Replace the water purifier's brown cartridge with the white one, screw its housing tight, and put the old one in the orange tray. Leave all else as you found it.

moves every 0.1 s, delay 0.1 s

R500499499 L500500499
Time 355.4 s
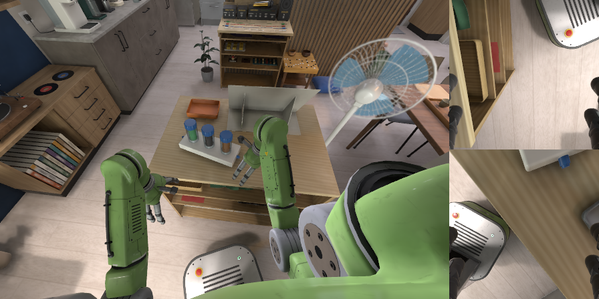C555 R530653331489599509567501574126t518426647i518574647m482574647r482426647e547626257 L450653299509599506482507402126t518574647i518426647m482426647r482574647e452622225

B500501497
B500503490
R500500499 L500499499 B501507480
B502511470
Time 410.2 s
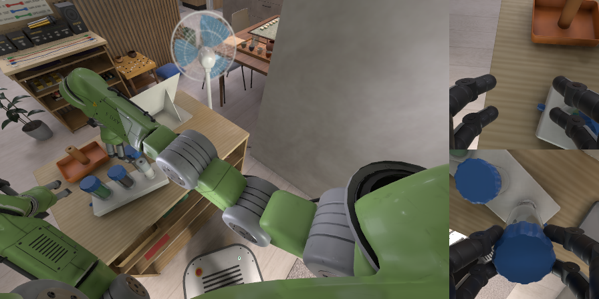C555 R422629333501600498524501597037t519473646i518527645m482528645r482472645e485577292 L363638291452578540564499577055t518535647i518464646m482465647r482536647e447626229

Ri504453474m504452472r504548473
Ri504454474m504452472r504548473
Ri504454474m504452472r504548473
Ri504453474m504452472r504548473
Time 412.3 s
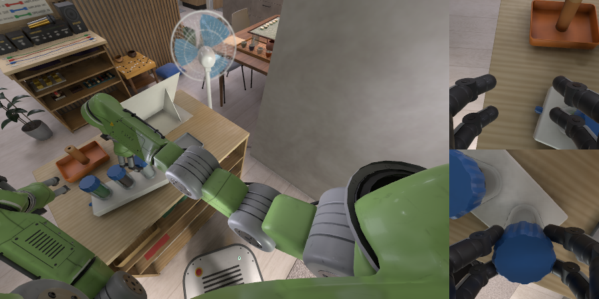C555 R422643333499600500526500597037t519473646i518527645m482528645r482472645e487589291 L363633294452578541564499577055t518535647i518464646m482465647r482536647e446624230

R502500498500536500500i504453474m504452472r504548473
R502500498500547500500i504453474m504452472r504548473
R502500498500553499500i504453474m504452472r504548473
R501500497499554499500i504453474m504452472r504548473
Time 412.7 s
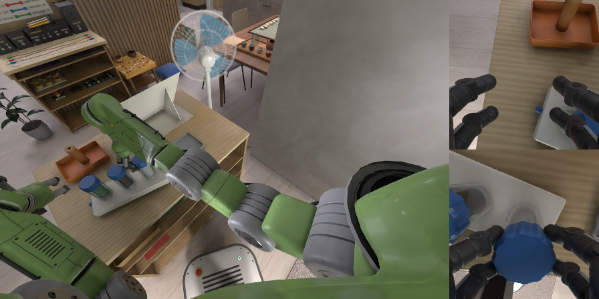C555 R422643333500600500581500559037t519473646i518527645m482528645r482472645e486593292 L363633294452578541564499577055t518535647i518464646m482465647r482536647e446624230

R501500497500554499500i504453474m504452472r504548473
R501500497500554499500i504453474m504452472r504548473
R501500497500554500500i504453474m504452472r504548473
R501500498499554500500i504453474m504452472r504548473
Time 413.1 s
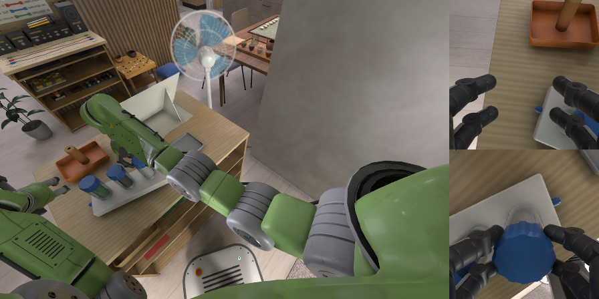C555 R422643333500600500600500492037t519474646i518527645m482528645r482472645e485596292 L363633294452578541564499577055t518535647i518464646m482465647r482536647e446624230

R501500498499555499500i504453474m504452472r504548473
R501500498499554499500i504453474m504452472r504548473
R501500498499554500500i504453474m504452472r504548473
R501500498499554500500i504453474m504452472r504548473
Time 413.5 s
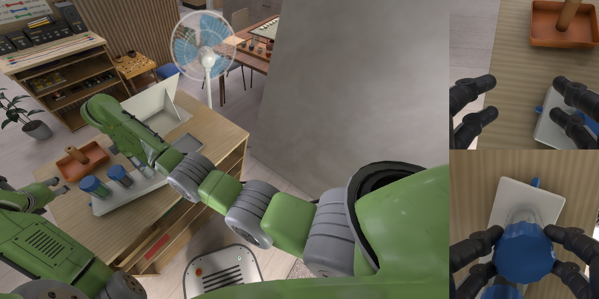C555 R422643333500600500562500422037t519473646i518527645m482528645r482472645e485598292 L362633294452578541564499577055t518535647i518464646m482465647r482536647e446624230

R501500498499554499500i504453474m504452472r504548473
R500500498499554499500i504453474m504452472r504548473
R500500498499555500500i504454474m504452472r504548473
R501500498500554500500i504453474m504452472r504548473
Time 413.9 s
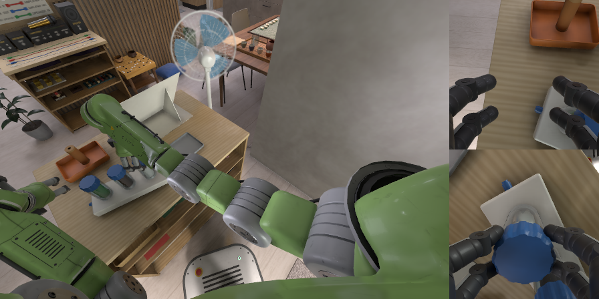C555 R422643333501600500486500401037t519473646i518527645m482528645r482472645e484600293 L362633294452578541564499577055t518535647i518464646m482465647r482536647e446624230

R501500499499554500500i504454474m504452472r504548473
R501500499499554501500i504454474m504452472r504548473
R501500499500554501500i504453474m504452472r504548473
R501500499500553500500i504454474m504452472r504548473
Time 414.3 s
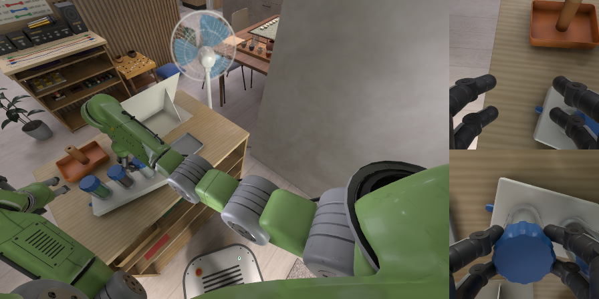C555 R422643333500600500412500452037t519473646i518526645m482528645r482472645e484601293 L362633294452578541564499577055t518535647i518464646m482465647r482536647e446624230

R501500499499553500500i505454474m504452472r504548473
R501500499500554501500i505454474m504452472r504548473
R502500499500554501500i505454474m504452472r504548473
R502500499500554500500t498533485i505454474m504452472r504548473
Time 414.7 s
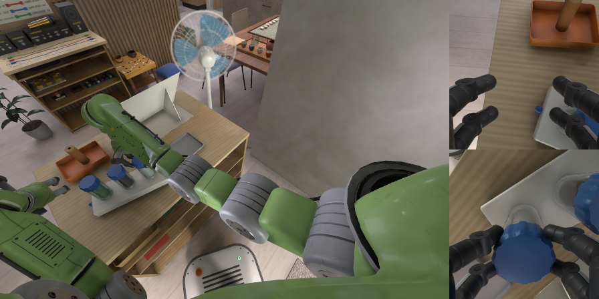C555 R422643333500600499402500520037t519474646i518527645m482528645r482472645e484602293 L363633294452578541564499577055t518535647i518464646m482465647r482536647e446624230

R502500499500554500500i505453474m504452472r504548473
R502500499500554500500i505453474m504452472r504548473
R502500499500547500500i505453474m504452472r504548473
R502500498500535500500i505453474m504452472r504548473
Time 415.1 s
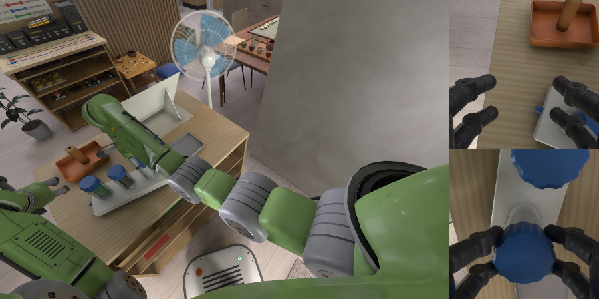C555 R422643333500600499447501584037t518473646i518527645m482528645r482472645e484602293 L363633294452578541564499577055t518535647i518464646m482465647r482536647e446624230

R502500498501521500500i505453474m504452472r504548473
R502500498500509500500i505453474m504452472r504548473
R502500498500502500500i505453474m504452472r504548473
Ri504453474m504452472r504548473
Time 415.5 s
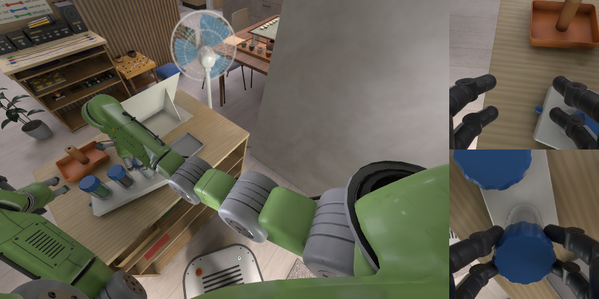C555 R422643333499600499471501596037t518473646i518527645m482528645r482472645e484603293 L363633294452578541564499577055t518535647i518464646m482465647r482536647e446624230

Rt499531487i503455476m503453474r503547475
Rt499516495i503476492m503475491r503525492
Rt500499500i500499500m500499500r500501500
R502501498500499500500i500501500m500501500r500499500
R502501499500498500500t500498500r500499500
R502500499500497500500t500498500i500501500m500501500r500499500
R502499499500497500500t500497500i500502500m500501500r500497500
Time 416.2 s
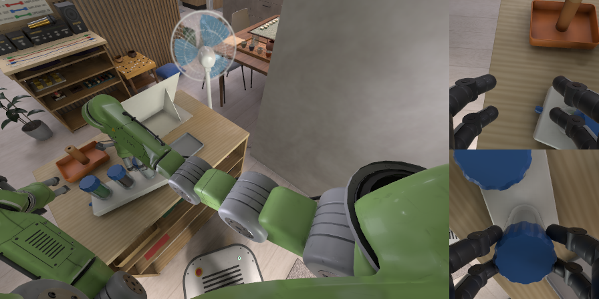C555 R422643333499600500470500595043t519471646i518530646m482531646r482470646e484603293 L363633294452578541564499577055t518535647i518464646m482465647r482536647e446624230

R501498499500494500500t500491500i500508500m500508500r500491500
R501497499500488500500i500509501m500509501r500492501
R501497499500475500500t500495501i500507501m500507501r500495501
R502498499500460500500i500502501m500502501
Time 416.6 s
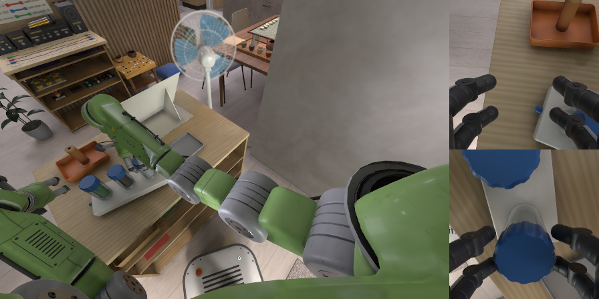C555 R422643333500600499457500590059t519463646i518538646m482539646r482462646e484602293 L363633294452578541564499577055t518535647i518464646m482465647r482536647e446624230

R502499499500450501500m500499500
R502499499500448501500
R502499500500448500500
R501499500500448500500
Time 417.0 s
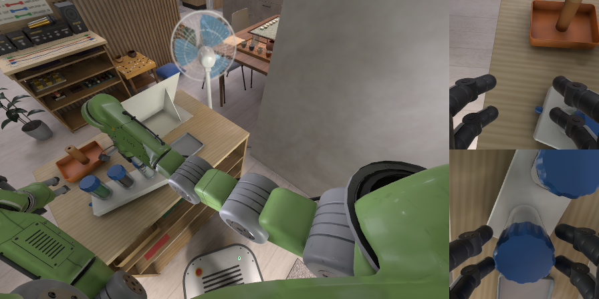C555 R422643333500600499407500538060t519462647i518538647m482539646r482462647e484601293 L363633294452578541564499577055t518535647i518464646m482465647r482536647e446624230

R502499499500448500500
R502499499500448501500
R502499499500448501500
R501499499500448501500
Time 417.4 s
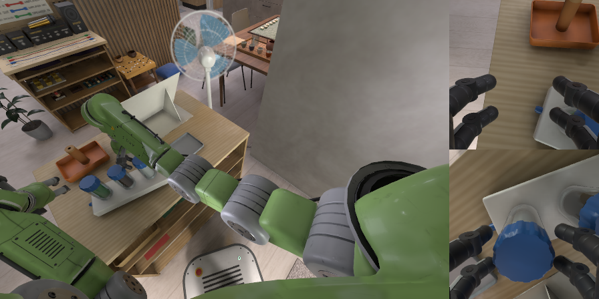C555 R422643333500600499408499461060t519462647i518538647m482539646r482462647e485600293 L363633294452578541564499577055t518535647i518464646m482465647r482536647e446624230

R501499499500448500500
R502499499501448500500
R502499499500447501500
R501499499500448501500
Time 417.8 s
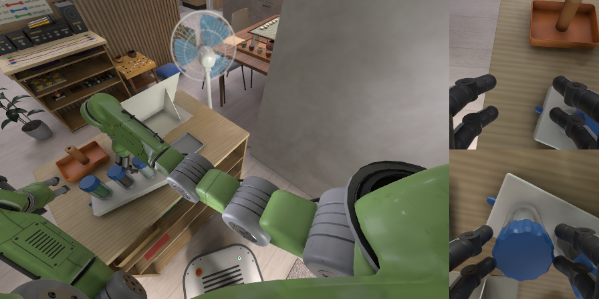C555 R422643333500600499473499404060t519462647i518538647m482539646r482462647e485599293 L363633294452578541564499577055t518535647i518464646m482465647r482536647e446624230

R501498499500448500500
R502499499500448500500
R502499499500448501500
R502500499500448501500
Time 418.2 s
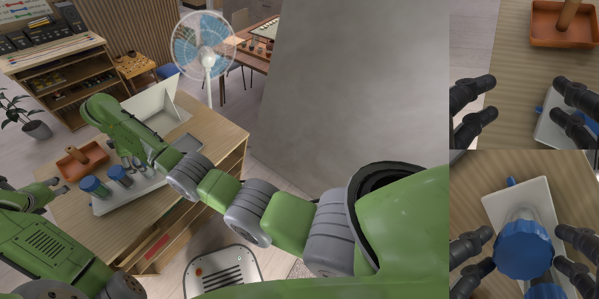C555 R422643333501600499541499409060t519462647i518538647m482539646r482462647e485596293 L363633294452578541564499577055t518535647i518464646m482465647r482536647e446624230

R501499499501449501500e500499500 Le499499501
R501499499501448501500
R502499499500448500500
R502499499500448500500
